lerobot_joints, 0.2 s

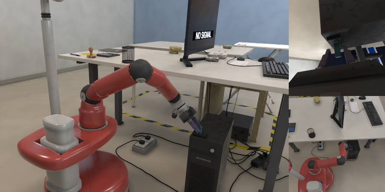R joints -79 -58 -117 116 59 -64 -65, 331 -525 443, 5 -71 -70, 100 7 0, 40. Torso joints 168. Camera -794 -847 992, 81 49 -31, 52 -85 3
{"j1.pos": -78.9, "j2.pos": -58.5, "j3.pos": -117.3, "j4.pos": 115.7, "j5.pos": 59.0, "j6.pos": -63.5, "j7.pos": -65.2, "grip.pos": 36, "t1.pos": 167.8}

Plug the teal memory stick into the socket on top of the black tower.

{"j1.pos": -78.9, "j2.pos": -58.4, "j3.pos": -117.4, "j4.pos": 116.2, "j5.pos": 58.2, "j6.pos": -63.6, "j7.pos": -64.9, "grip.pos": 73, "t1.pos": 167.8}
